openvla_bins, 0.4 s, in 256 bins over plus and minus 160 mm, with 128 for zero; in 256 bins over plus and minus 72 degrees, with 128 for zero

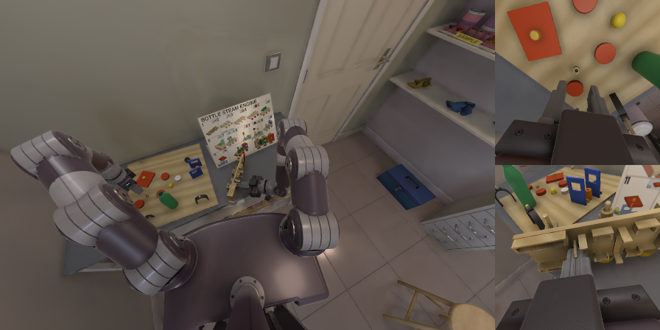R -43 104 840, -87 1 49, 27 -82 50, 4. L -526 112 780, 2 53 85, 83 47 -31, 37. Base. Camera 836, 0 -52 -85

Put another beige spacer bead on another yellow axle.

128 128 128 128 128 128 0 125 149 162 128 123 121 100 128 128 128
